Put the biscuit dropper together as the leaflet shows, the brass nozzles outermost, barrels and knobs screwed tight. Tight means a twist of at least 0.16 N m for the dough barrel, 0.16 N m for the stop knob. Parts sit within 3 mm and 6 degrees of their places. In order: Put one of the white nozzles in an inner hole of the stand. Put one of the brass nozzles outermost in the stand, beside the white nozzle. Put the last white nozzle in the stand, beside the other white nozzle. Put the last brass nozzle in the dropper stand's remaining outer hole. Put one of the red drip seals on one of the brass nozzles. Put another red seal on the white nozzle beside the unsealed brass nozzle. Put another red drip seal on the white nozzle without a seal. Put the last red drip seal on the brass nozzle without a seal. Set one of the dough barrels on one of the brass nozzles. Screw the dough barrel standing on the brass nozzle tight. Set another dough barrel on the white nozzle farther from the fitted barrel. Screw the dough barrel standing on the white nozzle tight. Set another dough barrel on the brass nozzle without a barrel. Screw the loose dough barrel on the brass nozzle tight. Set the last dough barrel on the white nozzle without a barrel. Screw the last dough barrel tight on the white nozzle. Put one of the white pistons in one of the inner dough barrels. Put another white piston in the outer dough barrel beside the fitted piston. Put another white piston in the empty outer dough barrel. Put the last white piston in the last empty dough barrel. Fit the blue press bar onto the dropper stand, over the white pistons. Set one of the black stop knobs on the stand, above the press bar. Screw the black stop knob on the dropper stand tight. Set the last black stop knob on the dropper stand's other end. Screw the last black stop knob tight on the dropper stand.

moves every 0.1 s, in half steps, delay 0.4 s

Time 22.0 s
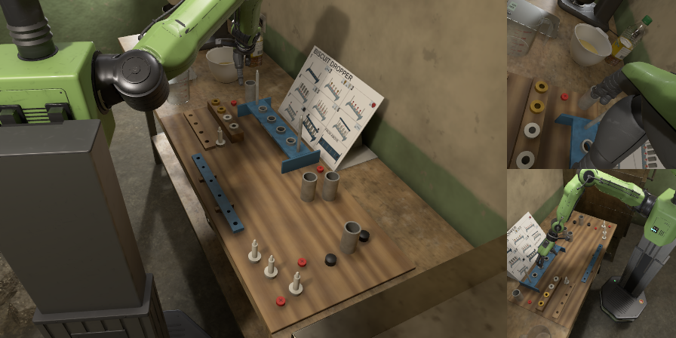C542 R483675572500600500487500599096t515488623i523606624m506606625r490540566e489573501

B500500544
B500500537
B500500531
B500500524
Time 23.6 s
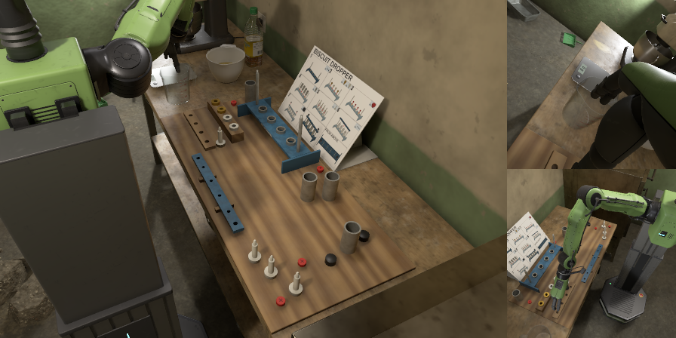C542 R433675587499600500458499591096t515489623i523602625m506604625r490540566e464573520

R529514464509500513500t500512500i500495500m500488500
R523518468511500513500t500505500i500495500m500495500
R521520472513500511500t500504500m500496500
R520522474513502511500
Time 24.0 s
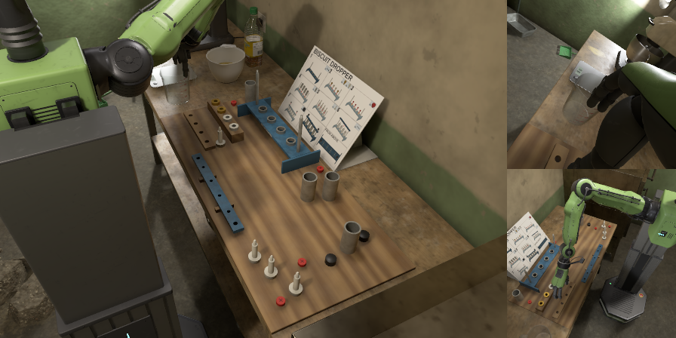C542 R442676578487599507459489591065t515506624i524584625m506588625r490540566e486580510

R518524476513504511500t500510499i499495499m500494499r500500498
R510526477513504509500t500502500i500498500m500499500r500500499
R504526478513504507500t500499500i500501500r500500501
R500528480514506505500r500500501
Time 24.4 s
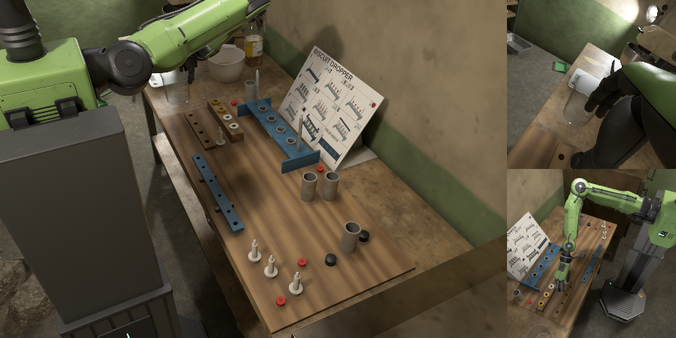C542 R446680573479596516461477589052t515513624i524580625m506580625r490540566e502594499

R498530482516508505500
R493530483514508505500
R489532483512510503500
R483532484512510501500
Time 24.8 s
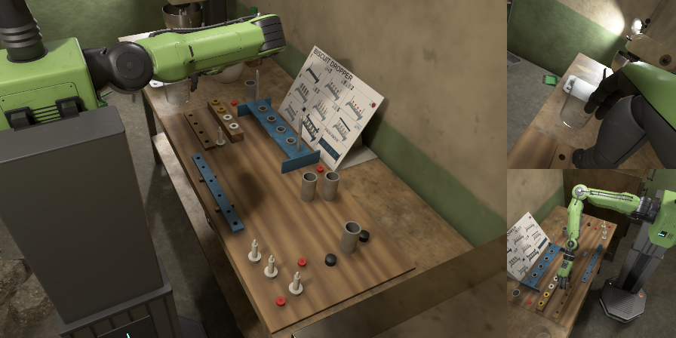C542 R448686568474593526466466588049t515515624i524579625m506579625r490540566e511613487

R477532486510512501500
R473530488508512499500
R469530487506512499500
R463530487502514498500
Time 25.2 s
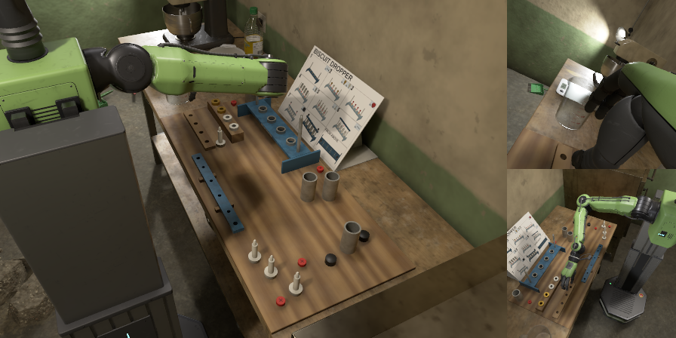C542 R446693565474589537473457586050t515515624i524579625m506579625r490540566e511635475

R459528486498514496500
R453524484497514494500
R447520483493512493500
R441516481489512493500
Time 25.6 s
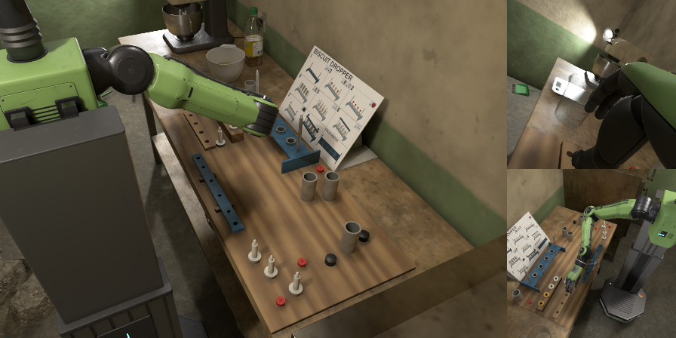C542 R439699563479588543481454586050t515515624i524579625m506579625r490540566e502657466

R436510474483510492500
R429500465477508490500
R427488459471504489500
R432478450467502489500
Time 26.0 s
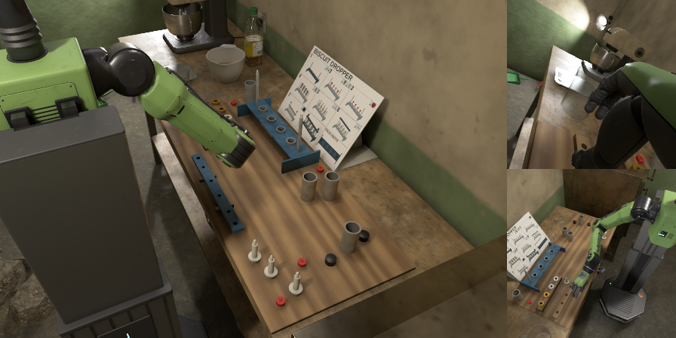C542 R430704560486590540487458590050t515515624i524579625m506579625r490540566e490671461

R441468442465498491500
R455464444467496491500
R470466449470496493500
R485480469482498496500
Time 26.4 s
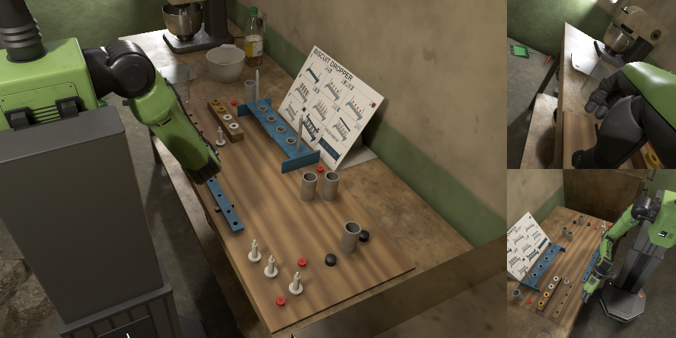C542 R416703552494597524489476596050t515515624i524579625m506579625r490540566e467685460

hold
hold
R502500500
hold
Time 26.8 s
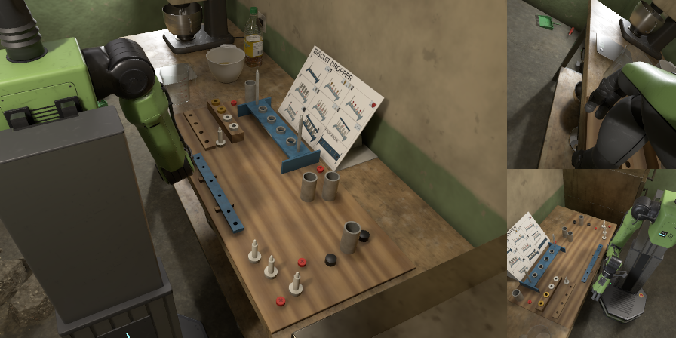C542 R407696539500600501486499599050t515515624i524579625m506579625r490540566e447689465

B500500494
B500500486
B500500484
B502500492
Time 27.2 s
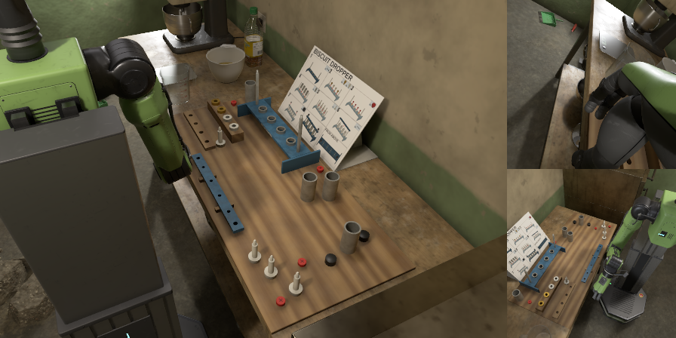C542 R407695539500600501486499599050t515515624i524579625m506579625r490540566e446689465

B510500498
B524500501
B539500501
B550500501
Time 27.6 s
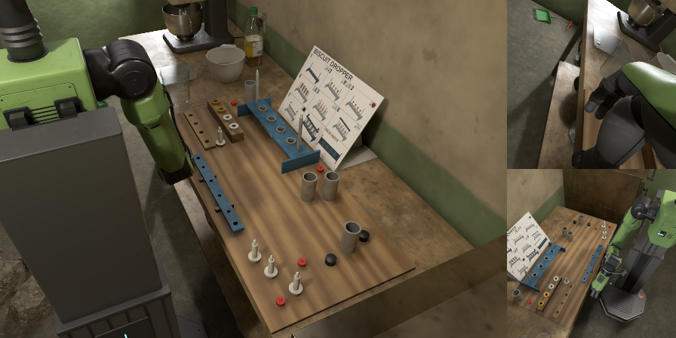C542 R412695539500600501489499599050t515515624i524579625m506579625r490540566e448689464

B557500501
B559500501
B556500500
B549500500
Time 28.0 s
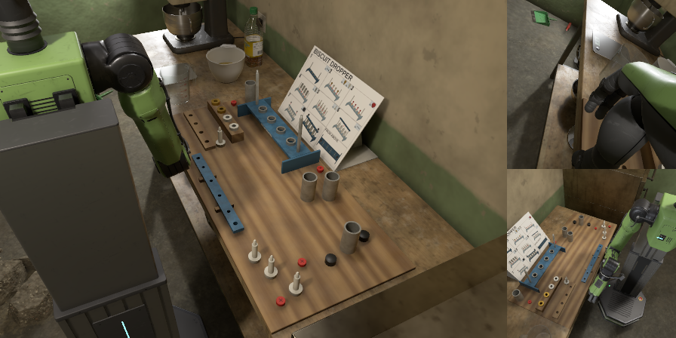C542 R407695549500600501489499599050t515515624i524579625m506579625r490540566e445689472

B538500500
R502498496500500500500 B523500500
B508500499
B500500492
